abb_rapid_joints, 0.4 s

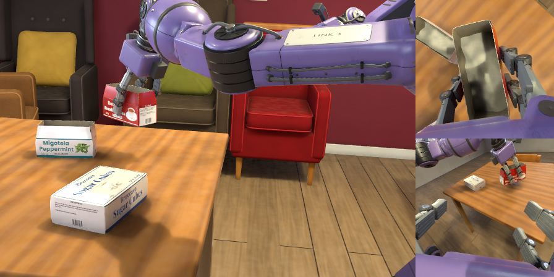R joints -7 40 73 133 -57 72 -17, 359 -364 257, 70 63 -33, 52 -77 -36, 128. L joints 116 15 -54 55 -121 79 26, 746 -232 132, 34 -24 -91, -57 -82 0, 64. Torso joints 298. Camera 440 863 398, 10 -95 -29, -99 -11 4
T_ROB_R: MoveAbsJ [-7.0,40.1,73.0,133.2,-56.6,72.5,-17.4], vmax, fine, tool0;
T_ROB_R: g_MoveTo 127.9;
T_ROB_L: MoveAbsJ [116.2,15.3,-54.4,55.2,-121.4,79.4,25.8], vmax, fine, tool0;
T_ROB_L: g_MoveTo 64.1;
Set_torso [298.5];

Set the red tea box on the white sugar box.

T_ROB_R: MoveAbsJ [-7.1,40.1,73.1,133.3,-56.6,72.5,-17.4], vmax, fine, tool0;
T_ROB_L: MoveAbsJ [117.1,15.6,-54.1,55.3,-120.8,80.4,25.9], vmax, fine, tool0;
T_ROB_L: g_MoveTo 54.0;
